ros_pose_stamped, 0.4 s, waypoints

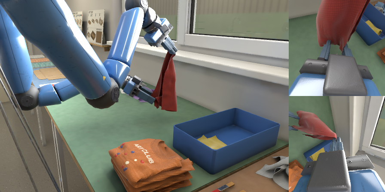R 613 12 1097, 72 0 -70, 70 0 72, 2. L 566 79 888, 68 -53 -50, -62 -79 0, 40. Base. Camera 41 -688 1209, 51 80 -32, 84 -54 0
right_pose: {position: {x: 0.6135, y: 0.0116, z: 1.0972}, orientation: {x: 0.650, y: 0.653, z: 0.275, w: 0.276}}
right_gripper: {position: 0.0019}
left_pose: {position: {x: 0.5665, y: 0.0790, z: 0.8885}, orientation: {x: 0.819, y: -0.285, z: 0.471, w: 0.162}}
left_gripper: {position: 0.0404}
base: {forward: 0.0000, left: 0.0000, turn_left: 0.000}

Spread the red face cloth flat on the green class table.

right_pose: {position: {x: 0.6134, y: 0.0116, z: 1.0973}, orientation: {x: 0.650, y: 0.653, z: 0.275, w: 0.276}}
right_gripper: {position: 0.0031}
left_pose: {position: {x: 0.5620, y: 0.0740, z: 0.8893}, orientation: {x: 0.819, y: -0.285, z: 0.471, w: 0.162}}
left_gripper: {position: 0.0204}
base: {forward: -0.0001, left: 0.0000, turn_left: 0.000}
